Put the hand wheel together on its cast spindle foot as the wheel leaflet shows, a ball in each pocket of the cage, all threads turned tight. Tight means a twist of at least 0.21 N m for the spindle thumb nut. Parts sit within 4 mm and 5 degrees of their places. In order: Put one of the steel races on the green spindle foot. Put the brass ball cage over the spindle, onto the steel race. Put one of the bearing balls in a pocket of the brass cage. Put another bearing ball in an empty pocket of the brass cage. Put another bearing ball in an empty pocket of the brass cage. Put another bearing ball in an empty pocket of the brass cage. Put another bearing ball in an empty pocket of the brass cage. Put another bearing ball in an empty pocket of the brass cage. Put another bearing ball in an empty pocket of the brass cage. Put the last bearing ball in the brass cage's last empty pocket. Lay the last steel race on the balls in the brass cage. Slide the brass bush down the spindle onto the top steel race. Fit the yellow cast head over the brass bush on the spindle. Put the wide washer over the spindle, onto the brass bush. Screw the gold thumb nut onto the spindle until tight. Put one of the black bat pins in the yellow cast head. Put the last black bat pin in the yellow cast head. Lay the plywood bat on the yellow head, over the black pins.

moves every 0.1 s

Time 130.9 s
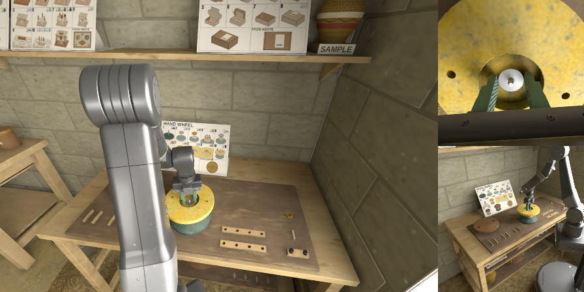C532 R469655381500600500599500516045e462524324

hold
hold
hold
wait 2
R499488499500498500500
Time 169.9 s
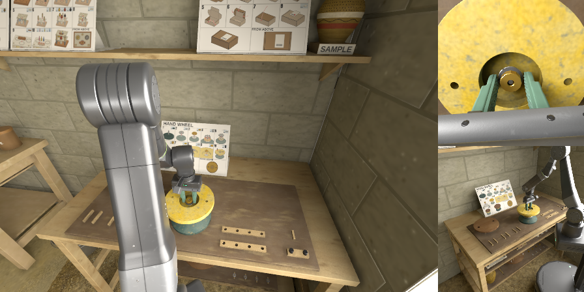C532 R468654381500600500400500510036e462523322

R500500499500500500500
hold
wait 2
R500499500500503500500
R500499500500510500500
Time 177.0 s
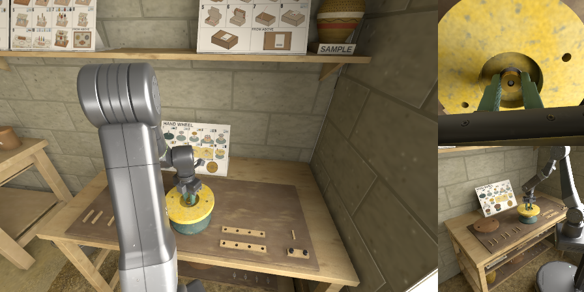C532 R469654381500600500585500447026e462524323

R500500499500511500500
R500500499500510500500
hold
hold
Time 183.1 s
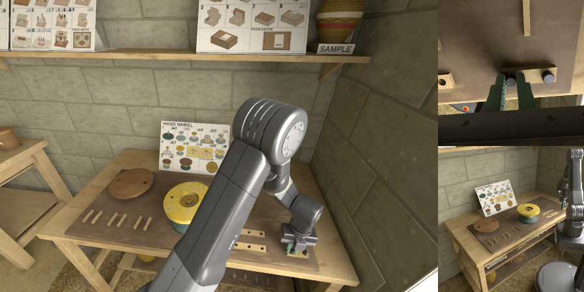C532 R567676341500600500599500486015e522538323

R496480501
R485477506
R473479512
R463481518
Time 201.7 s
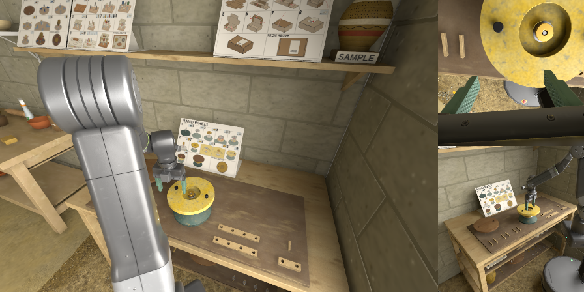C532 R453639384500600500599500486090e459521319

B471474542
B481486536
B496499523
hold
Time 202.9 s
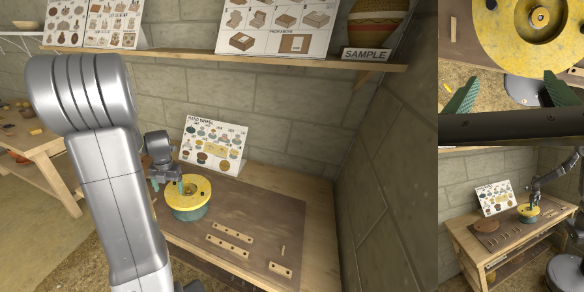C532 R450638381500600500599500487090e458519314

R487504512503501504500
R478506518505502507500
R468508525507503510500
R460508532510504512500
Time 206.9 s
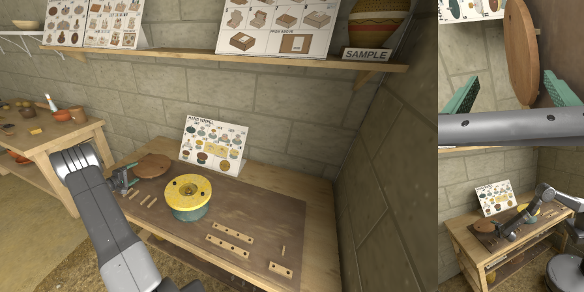C532 R386666447541522589491598480090e403580353

R506503515
R507503514
R505502511
R503502507
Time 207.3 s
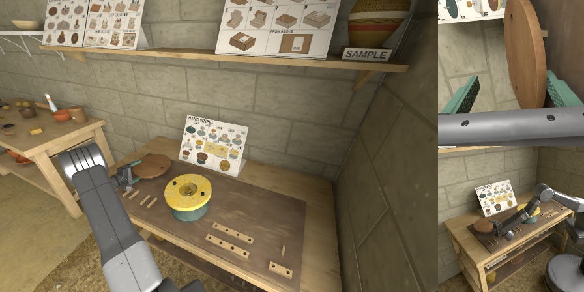C532 R389666452541522589491598480090e405582355

R501502503
hold
R500502501500500500460
R500502501500500500460
R500502501500500500460
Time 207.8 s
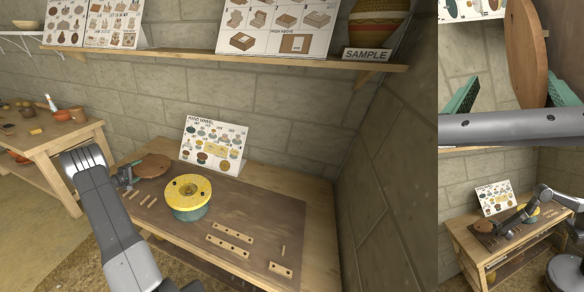C532 R389667453541521589491598481089e405582356

hold
R500502501499500500460
R501501502500500500460
R501501502500500500460
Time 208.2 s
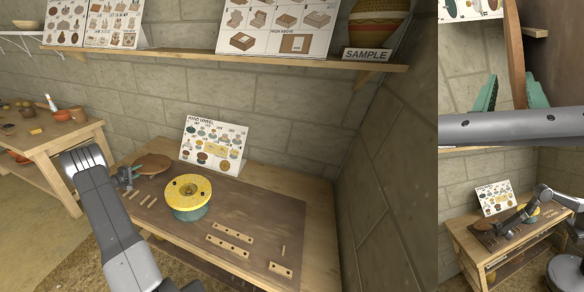C532 R389667453541522589491598480026e405582356

R500501501500500500474
R500501501
hold
hold
hold
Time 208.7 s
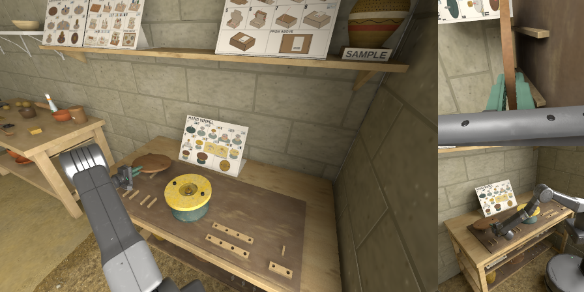C532 R389666453541521589491598481012e405582356

hold
hold
R500503502
R500504502
R500504502
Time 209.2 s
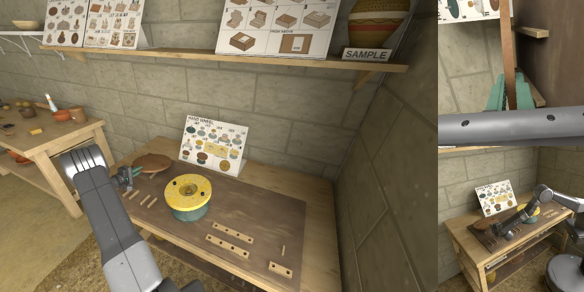C532 R389667453541520589492598482012e405583356

hold
R500503502
hold
R500498501
R501487500499500500500
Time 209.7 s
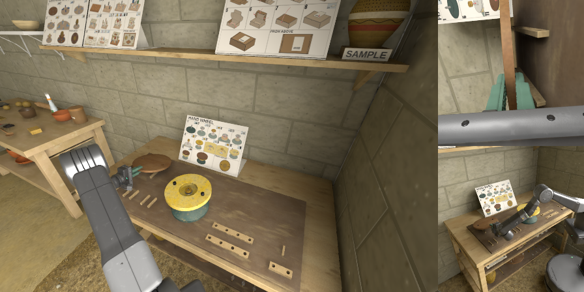C532 R389666453541521589491598481012e405583356

R507475495501500499500
R516468485504500498500
R523468476505500498500
R528471469505501498500
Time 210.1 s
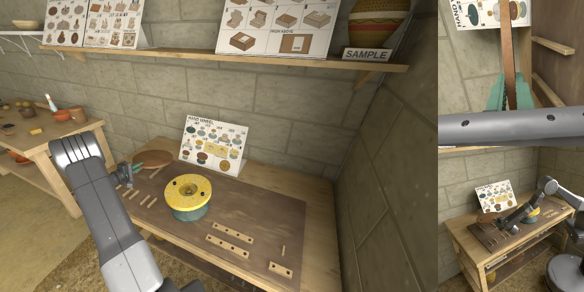C532 R396653444541517590493599485012e409569351

R531474466505501498500
R532475465505501497500
R533477464505501497500
R534481463504501498500
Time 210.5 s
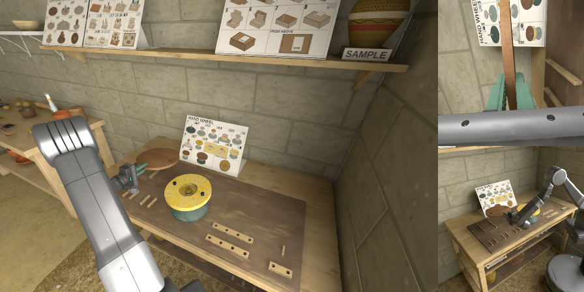C532 R411642428542511590496599490012e414555343

R535487463504501499500
R536494462503501499500
R536500461
R536501461502501499500
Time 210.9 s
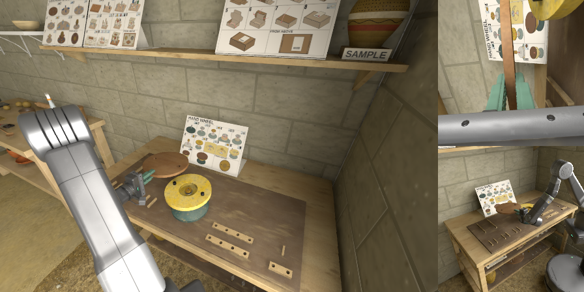C532 R426640411542509590496600492012e418546336

R536502461
R536503461502500499500
R536503460
R536502461
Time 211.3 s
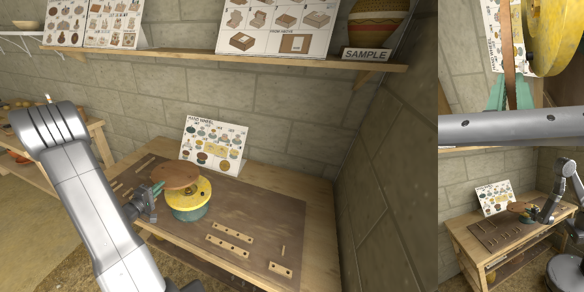C532 R442640393542508591496600493012e419543333

R534502463502501499500
R532502466
R525505474
R515509485501500499500
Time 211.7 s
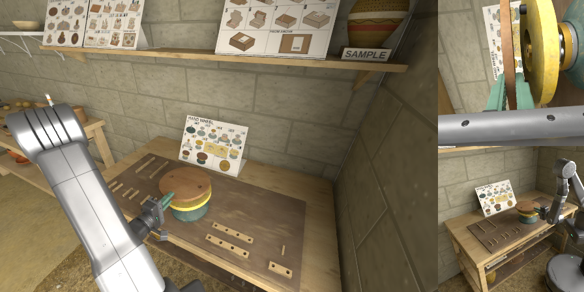C532 R454642380542507590497600494012e417544333

R506511495
hold
R501502501
R501500501502500499500
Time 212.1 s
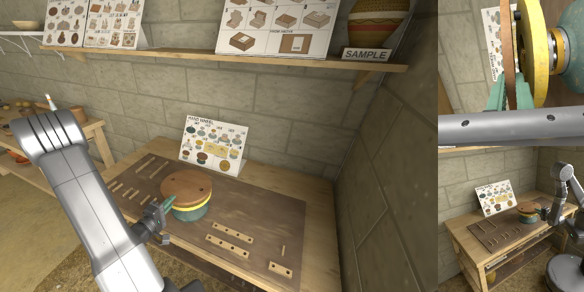C532 R455644378542506590497600494012e414548335

hold
hold
R502501501501501499500
R504502501
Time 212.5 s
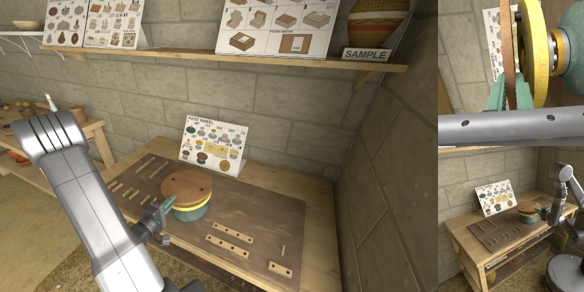C532 R455644378543505590498600495012e414549336

hold
R501502502
R500502501
R501502501
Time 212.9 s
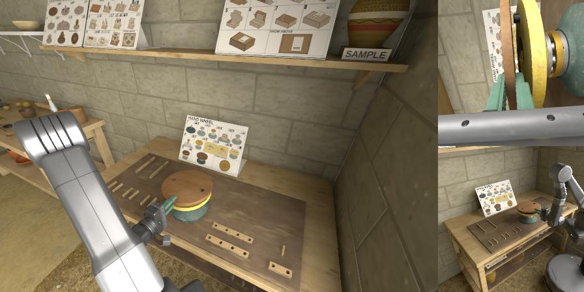C532 R455645378543505590498600495012e413550337

hold
R500501502
hold
hold
hold
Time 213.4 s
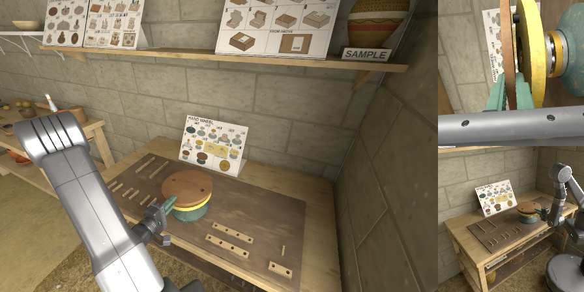C532 R455645378543505590498600495012e413550337

hold
R501500502
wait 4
R501501501
R501503501
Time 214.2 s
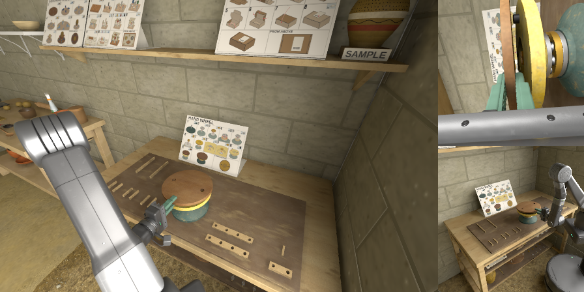C532 R456645378543505590498600495012e413550337

R501504501
R500504502
R500503502
hold
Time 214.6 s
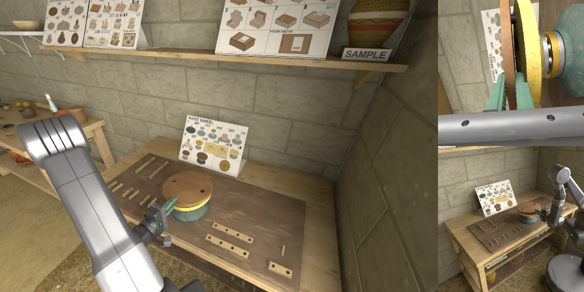C532 R456646379543505590498600495012e412552338

hold
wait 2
R500501501500500500510
R500500501500500500504
R501500501501500500500
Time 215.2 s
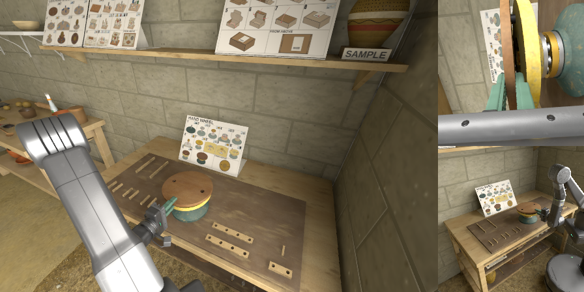C532 R456646378543506590498600494012e412551338

hold
hold
hold
hold
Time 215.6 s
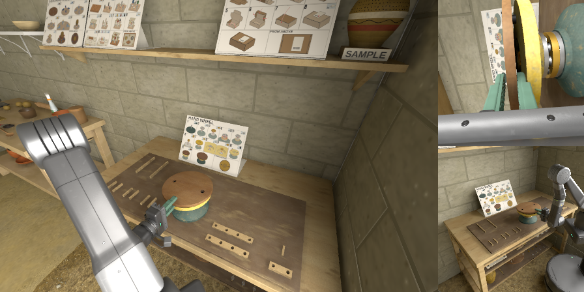C532 R456646378543505590498600495016e412552338

R499501499
R497501495
R495500492
R495500491
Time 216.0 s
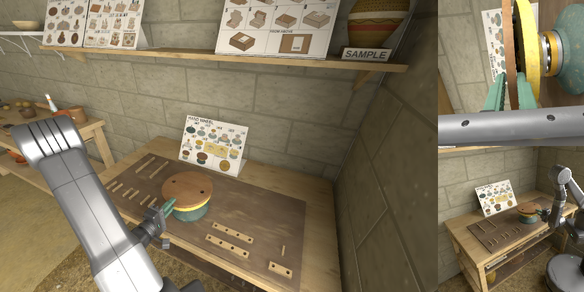C532 R455646376543505590498600495016e410552336

R496500492
R497501494
R498501497
hold
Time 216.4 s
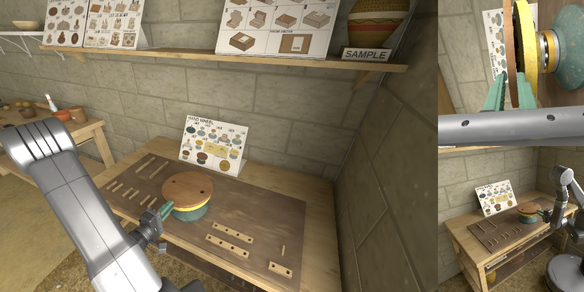C532 R453646373543505590498600495016e408552334

R501501502
R501501503
R501501503
R501501503500500500506
